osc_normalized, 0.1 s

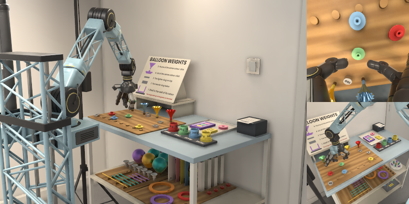R 755 191 68, 0 0 -100, 49 87 0, 45, tips 0 -36 158, 30 124 157, 0 33 160, -30 125 157. Camera -1036 -1296 584, 79 57 -20, 58 -81 -1

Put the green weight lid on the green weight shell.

[0.000, 0.000, 0.000, 0.000, 0.000, 0.000, 0.41, 0.000, 0.000, 0.000, 0.000, 0.000, 0.000, 0.000, 0.000, 0.000, 0.000, 0.000, 0.000]
